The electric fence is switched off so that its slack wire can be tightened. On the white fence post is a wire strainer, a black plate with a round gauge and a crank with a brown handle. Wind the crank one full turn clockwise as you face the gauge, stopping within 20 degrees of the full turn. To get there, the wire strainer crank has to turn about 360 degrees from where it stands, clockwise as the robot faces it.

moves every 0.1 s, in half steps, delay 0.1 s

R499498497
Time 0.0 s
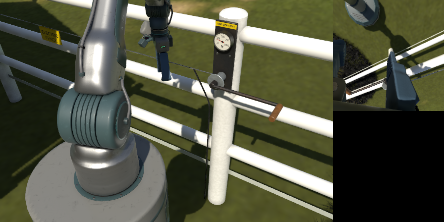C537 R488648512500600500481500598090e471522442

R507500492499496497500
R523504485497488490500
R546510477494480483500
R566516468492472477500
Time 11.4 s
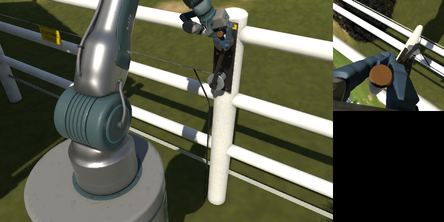C537 R555626511554583515424540551000e484518432

R613556420495500496500
R611566419497500497500
R606578421497500497500
R600584426499500497500
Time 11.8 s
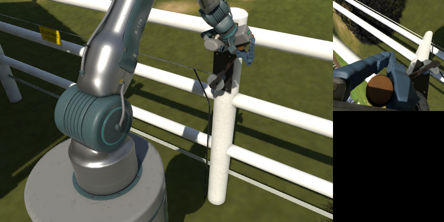C537 R574637499560579511428548550000e494522432

R592592431500500500500
R585606437500498500500
R576618444500498500500
R567628451501498498500
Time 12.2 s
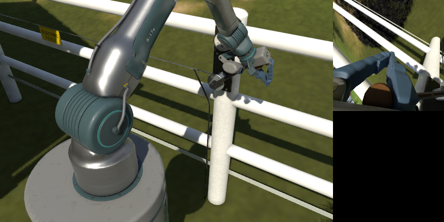C537 R591653487563578507430552548000e507531434

R557634460501498496500
R544640470502498494500
R531644482500498494500
R520644488
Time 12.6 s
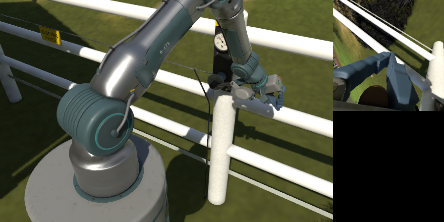C537 R601676480563578507429552548000e520547437

R510634495
R504622500
R499598502
R499574502
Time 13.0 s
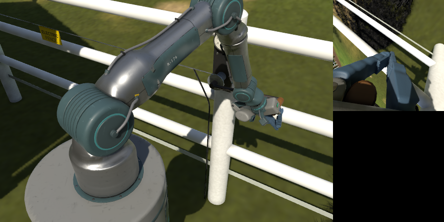C537 R603698479563577508429553547000e527565441

R497548501
hold
hold
hold
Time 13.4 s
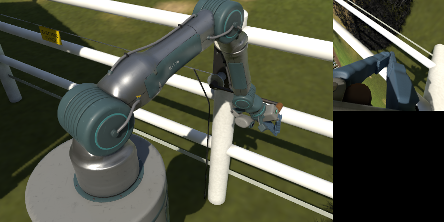C537 R603704479563577508429553547000e528571443

R498512499498500495540
R498504499498500495540
R497494501498502495540
R497484501500502496540
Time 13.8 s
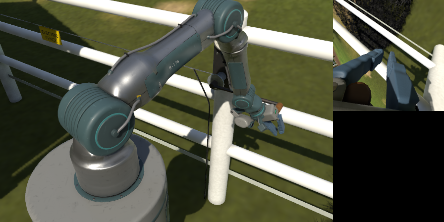C537 R603703479563577508430553547027e528571443

R495474502499500497540
R488464497498500499536
R467448496
R445438493
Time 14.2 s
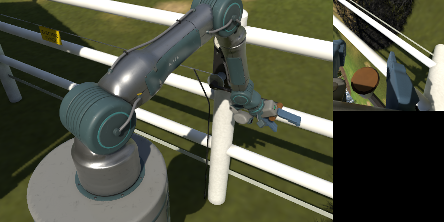C537 R601698480564576508430554547090e526567443

R429426496
R420420495
R419416492
R422418491
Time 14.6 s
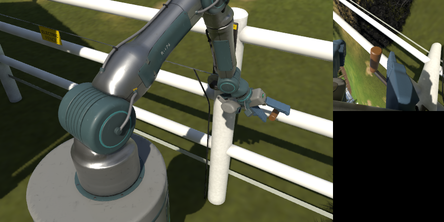C537 R587684479565576508430554547090e518552443

R430424492
R441432492
R458450492
R472466493
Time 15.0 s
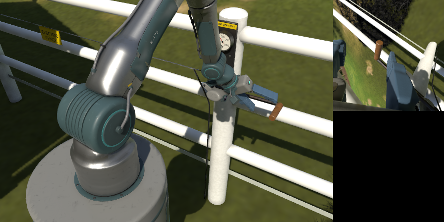C537 R574669478565576508430554547090e507537440

R484482496
hold
hold
hold
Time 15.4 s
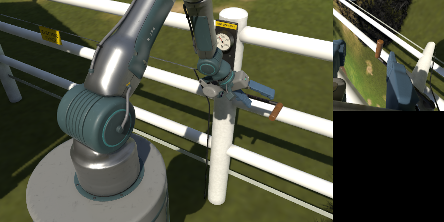C537 R571666478564576507430554547090e503533438

hold
hold
hold
hold
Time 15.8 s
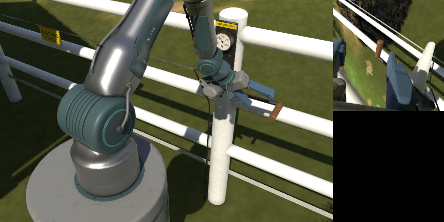C537 R571666478564576507430554547090e503533438

hold
hold
hold
hold
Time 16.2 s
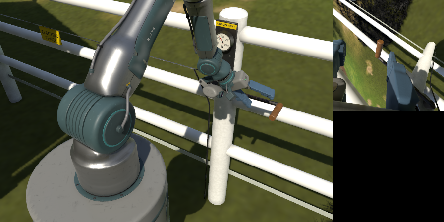C537 R571666478564576507430554547090e503533438

done
